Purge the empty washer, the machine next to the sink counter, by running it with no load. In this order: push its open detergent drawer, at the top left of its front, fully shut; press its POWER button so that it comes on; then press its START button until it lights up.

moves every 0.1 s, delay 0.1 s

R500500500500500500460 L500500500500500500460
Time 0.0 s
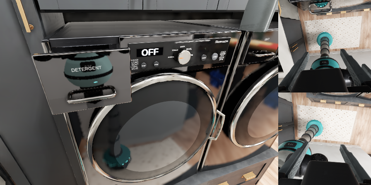C529 R535505288500600499595500530080e585476258 L485492294500600501596499530080e451467248

R502502507502501500460 L498505504501500500460
R506506518505502501460 L495514511503500500460
R511510531508503501460 L492525519505500501460
R515512543511504502460 L490534525507500501460
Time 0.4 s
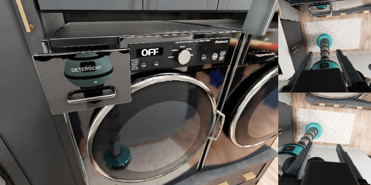C529 R536506293499600504596499528056e587477259 L484496298500600504596499530055e449467248

R518514549513504502460 L488540528508501501460e480504500
R519514552515504502460 L487544529508501501460
R520514553515505501467 L487544529509500501500e478510509
R520513553515505501500 L488542530509500501500e479512512
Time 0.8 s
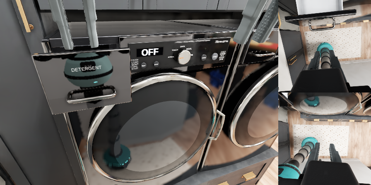C529 R544512314497597524598497522020e592484263 L479514310498599515596497529019e440469249

R520513554515505502500 L487537534509501501500e486511513
R521513553515505502500 L487528537508501501500e493510514
R521514553516505502500 L487517536507500501500e498509514
R519514552516505502500 L489507533506500501500
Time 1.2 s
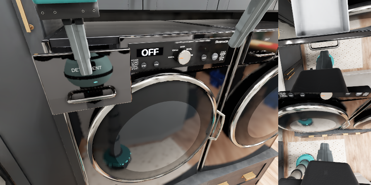C529 R553519337498590544599496514000e598492267 L473528325497596527596495528000e434474255

R519514553515505502500 L489502535506500501500
R519514553515505502500 L487501540507500501500
R518516554515505502500 L486501545508501501500
R517516554515505502500 L486501546508501501500e508512518
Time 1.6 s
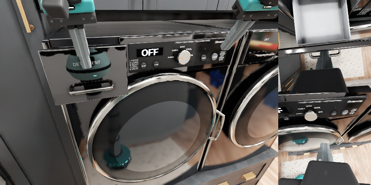C529 R562525360499578562600497506000e601500272 L468529341496593536596494527000e435479262

R516515552515505502500 L486500545508500501500
R516515550515505502500 L486500543507500501500
R513514544513504502500 L488500537506500501500
R509511534510503501500 L491500529505500501500
